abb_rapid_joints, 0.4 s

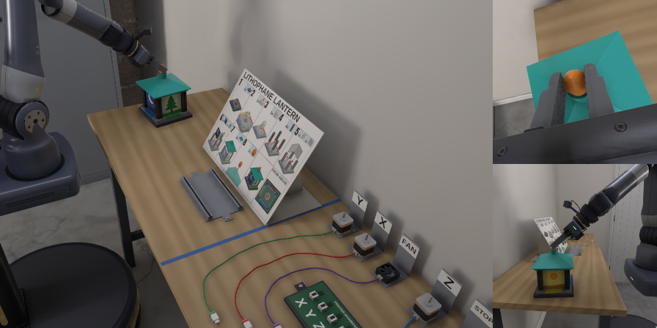R joints -31 21 105 -66 23 85, 534 189 189, 74 3 -67, 3 -100 -1, 22. Torso joints 474. Base. Camera 71 -1211 850, 41 69 -59, 88 -48 5
MoveAbsJ [-30.6,21.0,104.8,-65.9,22.8,84.5], vmax, fine, tool0;
g_MoveTo 21.8;
Set_torso [473.5];
Set_base [0.0,0.0,0.0];

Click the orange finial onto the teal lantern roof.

MoveAbsJ [-30.6,21.0,104.9,-66.1,22.7,84.7], vmax, fine, tool0;
g_MoveTo 36.7;
Set_base [-0.1,0.1,0.0];
